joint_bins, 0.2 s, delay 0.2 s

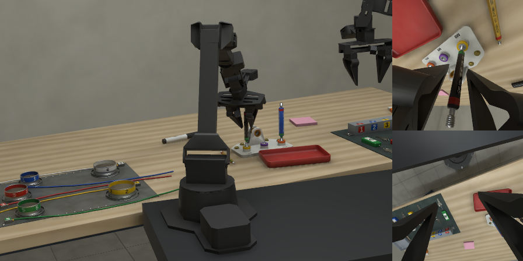R joints 62 29 49 1 104 60, 286 -41 255, -3 -1 -100, -3 100 -1, 66. L joints 24 25 91 14 41 -28, 530 221 95, 30 -32 -90, 69 72 -2, 30. Camera -1266 807 638, 93 -22 -28, -25 -97 -4

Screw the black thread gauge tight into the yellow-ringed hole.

128 128 128 128 128 128 255 138 130 127 83 133 224 114
